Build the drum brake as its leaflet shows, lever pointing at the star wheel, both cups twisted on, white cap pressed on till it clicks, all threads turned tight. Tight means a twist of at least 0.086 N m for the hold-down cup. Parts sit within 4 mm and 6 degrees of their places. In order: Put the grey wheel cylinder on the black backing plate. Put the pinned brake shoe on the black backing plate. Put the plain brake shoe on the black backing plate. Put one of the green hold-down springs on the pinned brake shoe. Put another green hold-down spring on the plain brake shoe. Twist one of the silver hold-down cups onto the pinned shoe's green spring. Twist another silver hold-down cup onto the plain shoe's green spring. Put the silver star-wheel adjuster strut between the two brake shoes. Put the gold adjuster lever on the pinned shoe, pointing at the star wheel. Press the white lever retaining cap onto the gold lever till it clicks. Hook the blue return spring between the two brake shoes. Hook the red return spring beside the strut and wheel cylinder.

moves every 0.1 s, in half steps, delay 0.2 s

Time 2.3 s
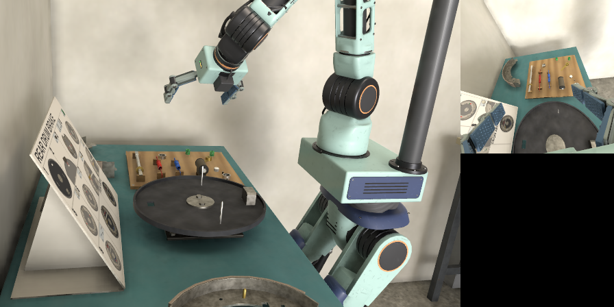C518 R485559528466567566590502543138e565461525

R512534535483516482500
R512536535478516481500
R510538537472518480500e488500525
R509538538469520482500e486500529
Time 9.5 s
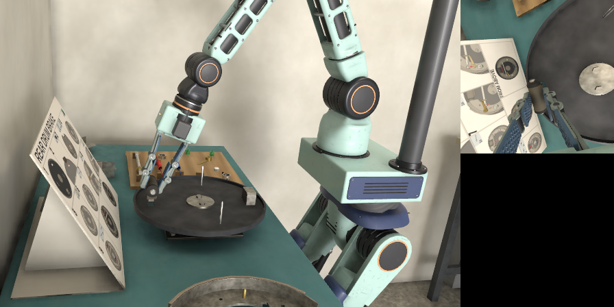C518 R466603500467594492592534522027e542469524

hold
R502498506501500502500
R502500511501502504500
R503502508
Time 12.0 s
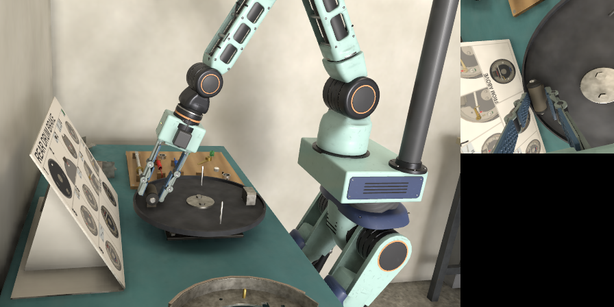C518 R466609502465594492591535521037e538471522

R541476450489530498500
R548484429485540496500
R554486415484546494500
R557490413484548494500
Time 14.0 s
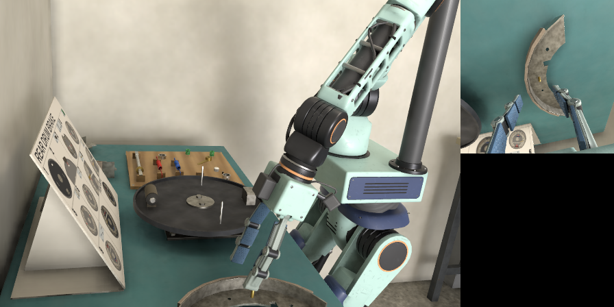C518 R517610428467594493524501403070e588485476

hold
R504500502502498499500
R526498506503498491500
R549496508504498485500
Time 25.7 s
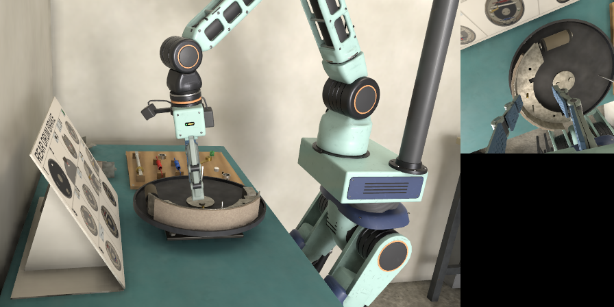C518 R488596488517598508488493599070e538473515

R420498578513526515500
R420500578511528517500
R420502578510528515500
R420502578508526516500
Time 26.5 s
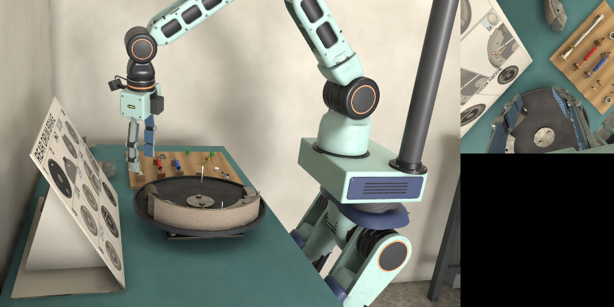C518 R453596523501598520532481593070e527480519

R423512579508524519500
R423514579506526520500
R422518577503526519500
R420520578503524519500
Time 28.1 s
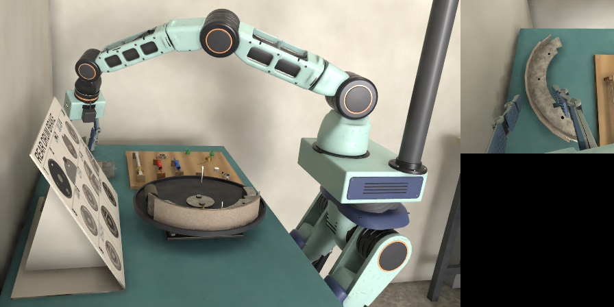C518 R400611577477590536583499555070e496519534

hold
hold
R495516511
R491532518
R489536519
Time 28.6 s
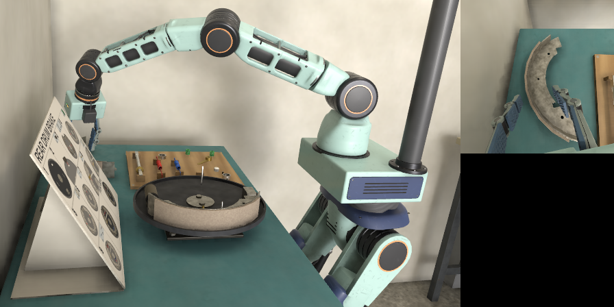C518 R400612577477590536584499555070e497518533

R490530514
R494526509
R494524509
R496514508
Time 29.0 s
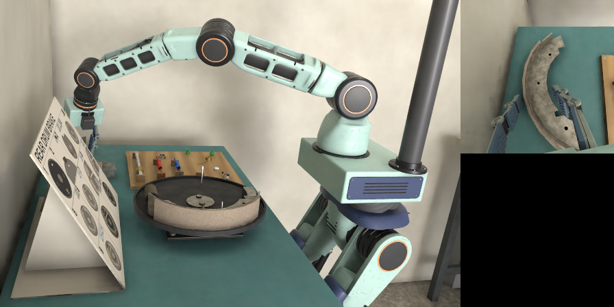C518 R398618581477590536584499555070e494525537

R499506503
hold
hold
R500500500500500500468
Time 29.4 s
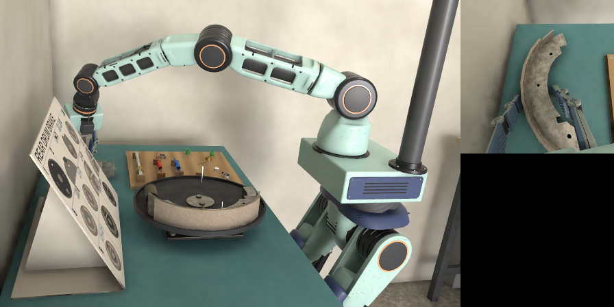C518 R397622582477590536584499555070e493528538

hold
hold
hold
hold
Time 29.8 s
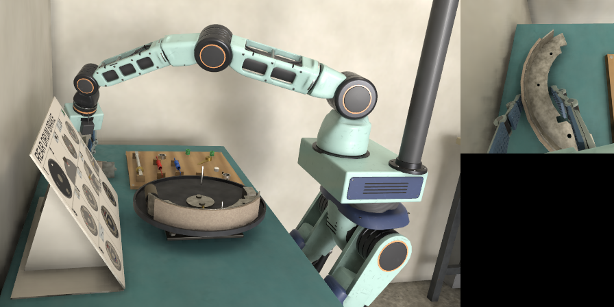C518 R397622582477590536584499555057e493528538

hold
hold
hold
R509476496502506499500
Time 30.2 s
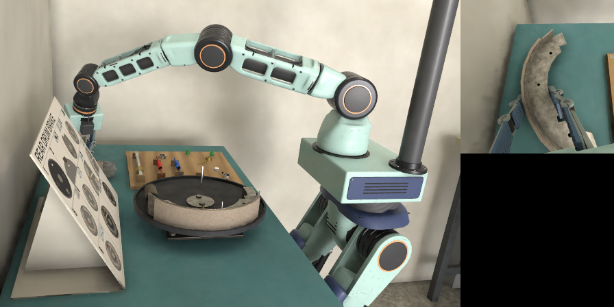C518 R397622582477590536584500555053e493528538

R522452490502514499500
R548442475501532502500
R578450459501548502500
R593466449501556502500
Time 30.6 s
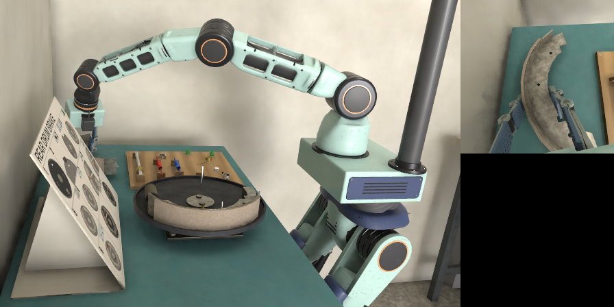C518 R400617581480590538588499548053e495524536

R595468451502558499500e526466427
R597472454501558497500e523474438
R596472452502558499500
R596472452502558499500
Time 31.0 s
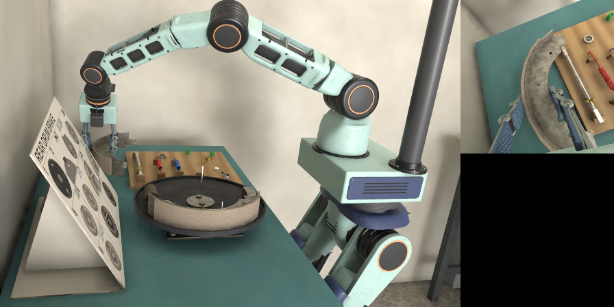C518 R420610570497590543600500507053e500514521

R596472449499560498500
R596474452501558497500
R597474451501558497500
R596472452502560499500
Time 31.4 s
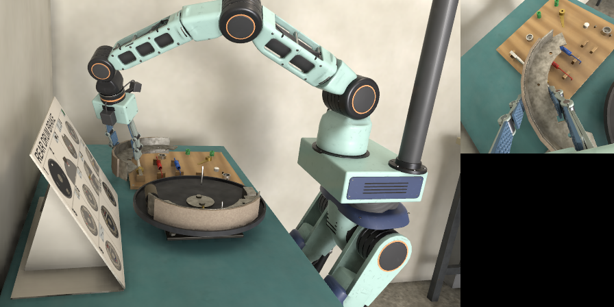C518 R441606560516590540593500463053e506507511

R594472453502560499500e533472473
R597474451501558497500
R596474449501558497500
R594472453501558497500
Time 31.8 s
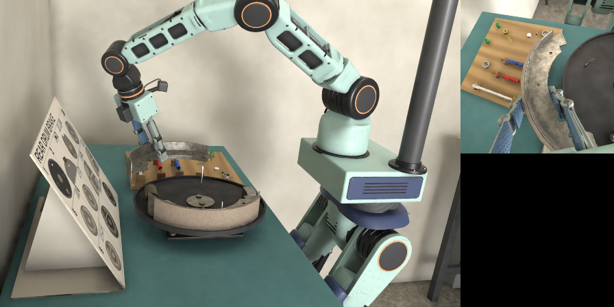C518 R462601549532590530567501426053e514500505

R590476454498556497500
R569492463498542497500
R543506478501524497500
R519506489501512497500e500504490
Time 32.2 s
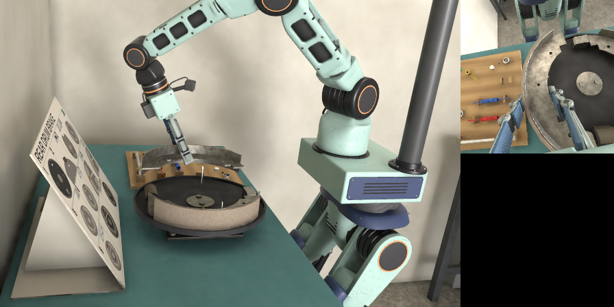C518 R481597539541590513531500405053e523491503

hold
hold
hold
R503498498497502499500
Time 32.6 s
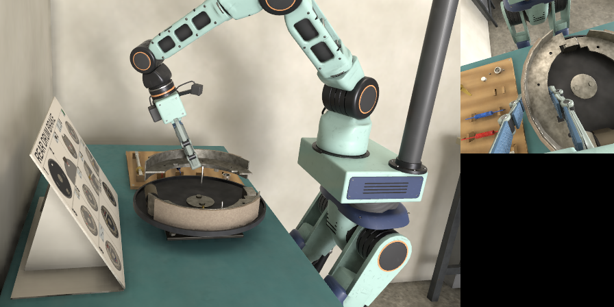C518 R485599537543590511523501403053e524490501

R504500495
R502502496
R501502497500500500500
R500504500
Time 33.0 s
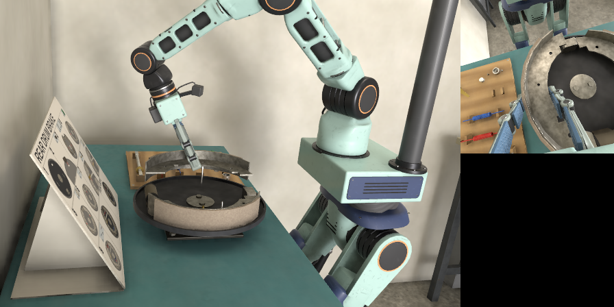C518 R485600537543590509522500402053e524490501

R500506500
R500510500
R500512500
R500512500
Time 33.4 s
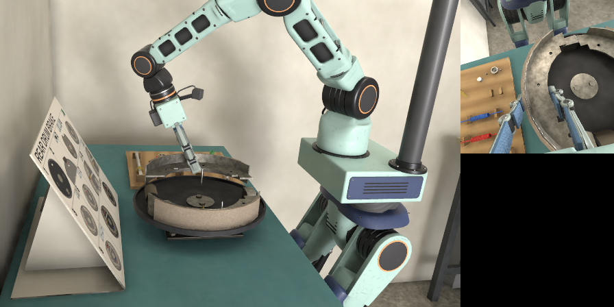C518 R486602536543590510522500402053e524491501

R500514500
R500514500
R500512500
R500508500
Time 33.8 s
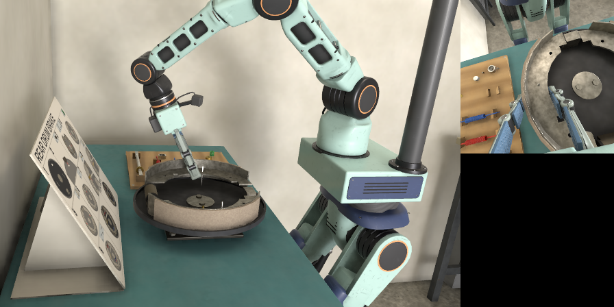C518 R486606536543590510522500402053e522493500

R500506500
hold
hold
R500502500500500500510
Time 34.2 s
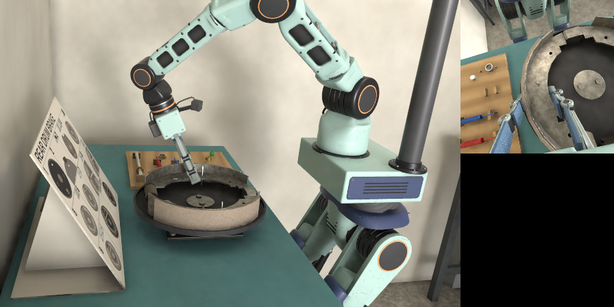C518 R486609536543590510522500402053e521494500

hold
hold
hold
hold
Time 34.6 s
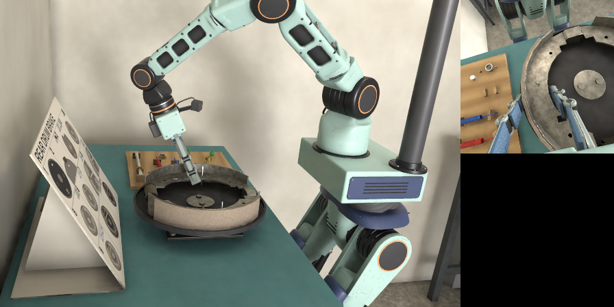C518 R486609536543590510522500402060e521494500

hold
R492484498
R485466496
R483454497
R486450500498500501467
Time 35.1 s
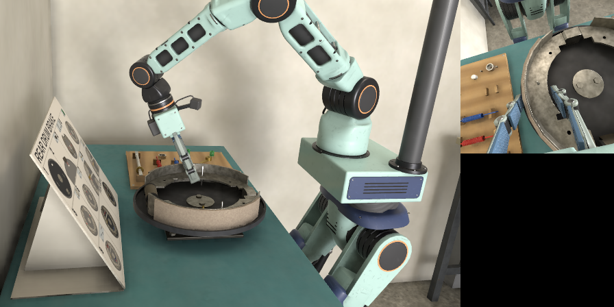C518 R484607536543590510522500402063e521494500

R491456526500502507500e518474512
R497466560501504516500e523466520
R499482585498506523500e524460535
R501498598498506526500
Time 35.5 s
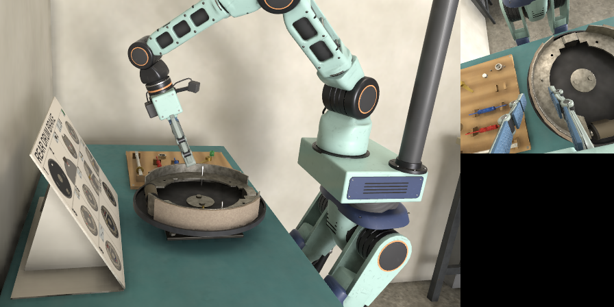C518 R482597540539592509521501402047e524490503

R500506604499506527500
R500508604500508529500
R500510604500508529500
R499514602500508529500e505482557
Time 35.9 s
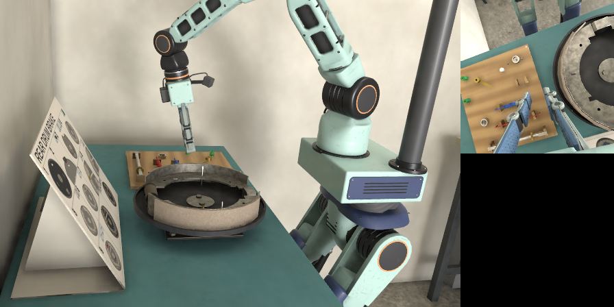C518 R482596558523597507517503401030e528481512

R498518600499506527500e500486560
R501520601497506528500e498490572
R501524598497508528500
R501530601497508528500
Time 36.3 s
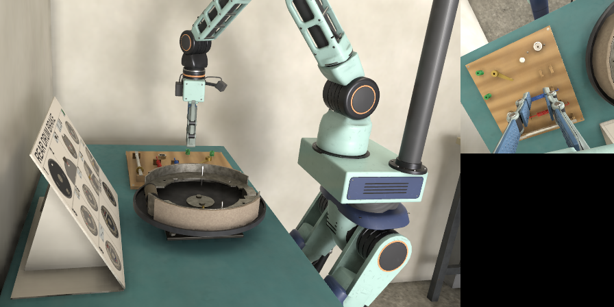C518 R482600583500600504509504401030e528477526

R500534599496506527500
R501534598496506527500
R499534595496506527500
R498534590496506527500e500524597
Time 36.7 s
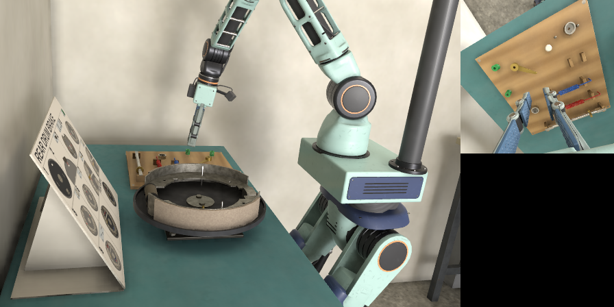C518 R482607605480598502503503400030e527477545

R500528575497506521500e501524579
R500520553498504516500e504520560
R499510527500502510500
hold
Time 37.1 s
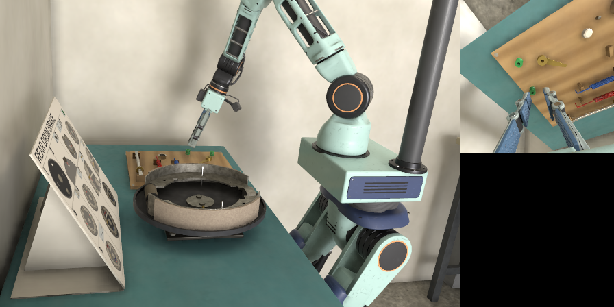C518 R483614623464593501498500400030e527482566

hold
R497500499
hold
R499504498
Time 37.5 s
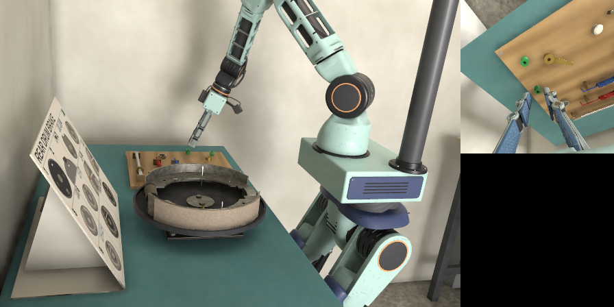C518 R483614625462592501498500400030e528483570

R493516497
R487530499498502501500
R486534500
R491528501
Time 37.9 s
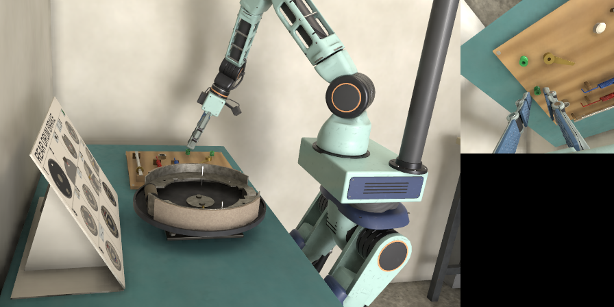C518 R481617625461592501498500400030e527484571

R494514499
hold
hold
R500500500500500500470
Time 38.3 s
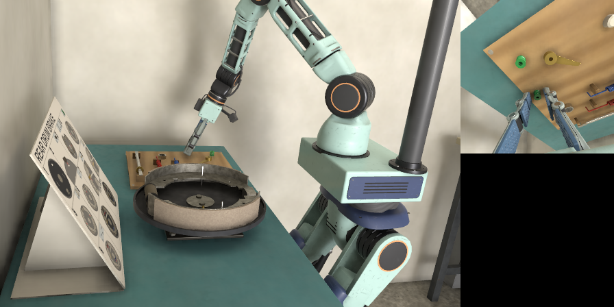C518 R480622625461592501497499400030e525488573

hold
hold
hold
hold
hold
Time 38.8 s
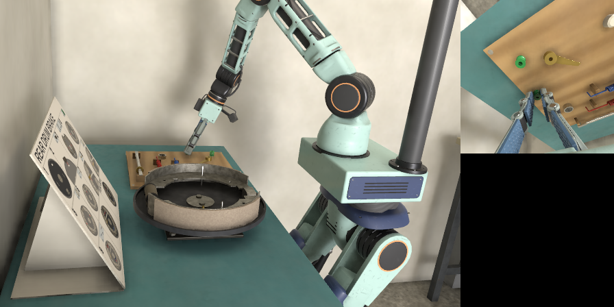C518 R480622625461592501497499400014e525488573

hold
hold
R503480483500494500500
R506462462500486500500
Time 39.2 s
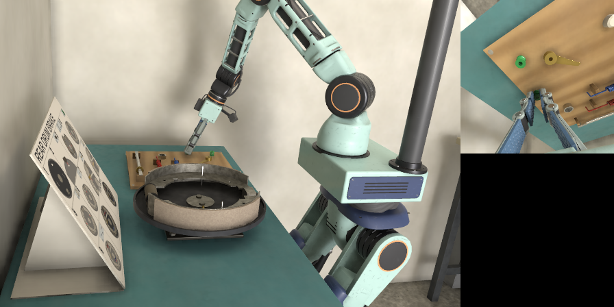C518 R480622625461592501497499400014e525488573

R513460433502476499500
R517468411502468499500
R518468398499466498500
R519468396497464499500
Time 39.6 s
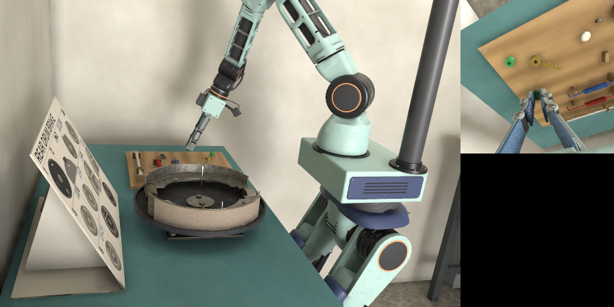C518 R481615614461592497510501401014e529482569

R517470397497462499500
R518470398499462498500
R518470398499464498500e536470454
R519470396499464498500
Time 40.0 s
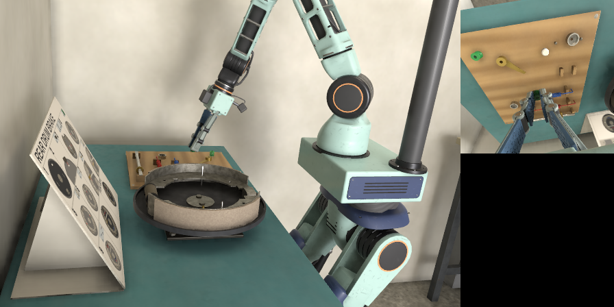C518 R485608592464592486537500407014e538473560

R520472394499462498500
R519474396499462498500
R518476394497464499500
R519478393497464499500
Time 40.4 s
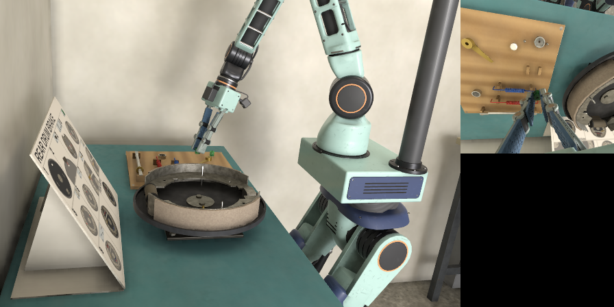C518 R489602572469592478558501418014e547466550

R520480397499464498500
R519480396500462500500
R519482393497462499500
R519484393497464499500
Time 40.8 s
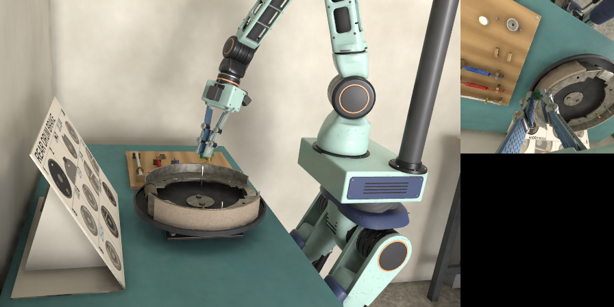C518 R493597549476593471578500437014e557462544

R520486394497464499500
R521486392497462499500
R522488393498464501500
R520490394498464501500
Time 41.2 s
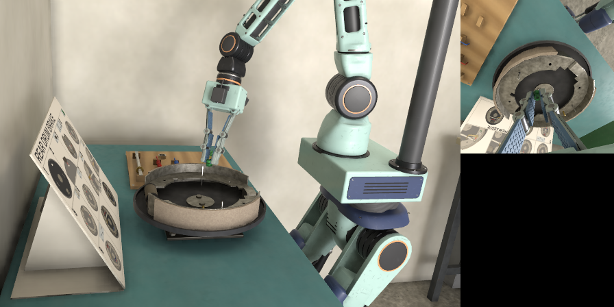C518 R498593523487592464594500465014e562461540

R519490393497464499500
R519490396499464498500
R519496400499464498500
R518504408497470499500
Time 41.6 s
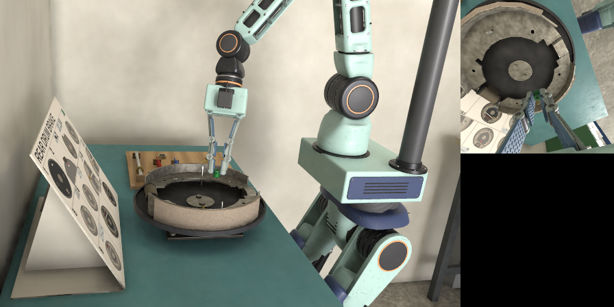C518 R503591500497592462600499492014e563461536

R511524444497482499500
R502536482
R499526498
hold
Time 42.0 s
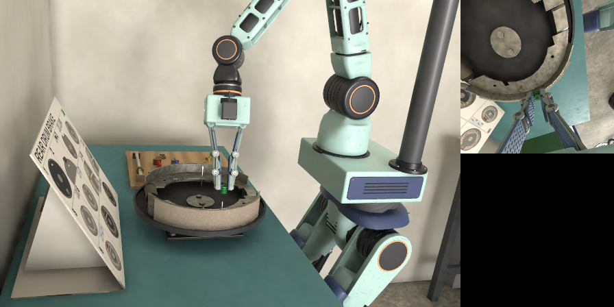C518 R506594484505592462599499511014e557462531

R501500502
hold
hold
hold
